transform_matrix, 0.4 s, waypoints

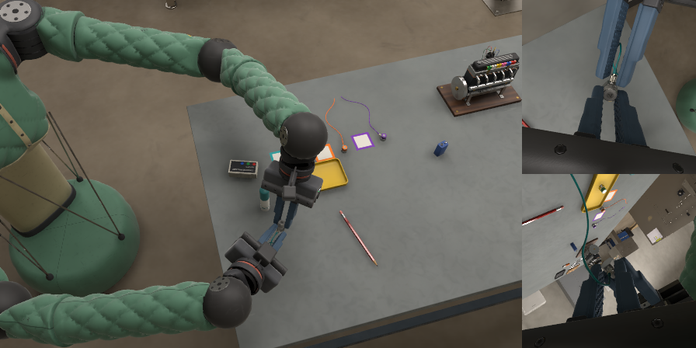R 986 174 229, -15 90 -40, -92 2 38, 14. L 981 207 235, 8 -41 -91, -98 -18 0, 14. Camera 1230 -155 1108, -34 41 -84, 80 60 -3
right matrix: -0.353 -0.924 -0.146 0.986 -0.425 0.020 0.905 0.174 -0.833 0.382 -0.400 0.229; gripper: 0.014
left matrix: 0.164 -0.983 0.077 0.981 -0.894 -0.182 -0.410 0.207 0.418 -0.002 -0.909 0.235; gripper: 0.014

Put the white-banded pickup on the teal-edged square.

right matrix: 0.463 -0.874 -0.145 0.986 -0.297 -0.308 0.904 0.174 -0.835 -0.376 -0.402 0.230; gripper: 0.010
left matrix: 0.164 -0.983 0.077 0.981 -0.894 -0.181 -0.411 0.207 0.418 -0.001 -0.908 0.235; gripper: 0.000
